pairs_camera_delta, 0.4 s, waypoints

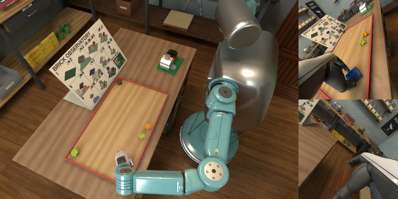R 283 -575 1202, -1 55 83, -82 -48 31, 96, tips 15 -12 123, 21 106 124, 4 106 125. L -107 292 835, -1 55 84, 40 77 -50, 14, tips 15 -27 124, 16 -68 125, 7 -44 69. Base. Camera 888, 1 -55 -83

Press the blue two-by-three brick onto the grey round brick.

L: position x=-1 y=-3 z=-5 grip=-14 thumb thumb_x=+2 thumb_y=-18 thumb_z=-5 index index_x=+2 index_y=+17 index_z=-5 middle middle_x=+0 middle_y=+0 middle_z=-5
